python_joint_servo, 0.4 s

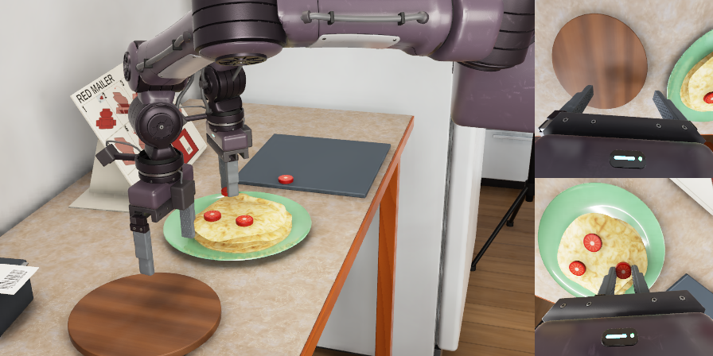R joints 90 5 -114 63 -68 10 107, 552 -27 70, -1 0 -100, 69 -73 0, 27. L joints 101 43 -122 90 -66 8 135, 517 262 97, 0 0 -100, -3 -100 0, 110. Torso joints 823. Base. Camera -18 1105 644, 36 -84 -41, -92 -38 -3
right.servo_j([1.570, 0.090, -1.989, 1.108, -1.191, 0.182, 1.868])
right.gripper.move(0.027)
left.servo_j([1.760, 0.754, -2.121, 1.574, -1.146, 0.132, 2.351])
left.gripper.move(0.110)
torso.move(0.823)
base.move(0.000, 0.000, 0.000)

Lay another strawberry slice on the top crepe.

right.servo_j([1.530, 0.061, -2.002, 1.066, -1.165, 0.162, 1.866])
right.gripper.move(0.045)
left.servo_j([1.760, 0.754, -2.121, 1.575, -1.147, 0.132, 2.352])
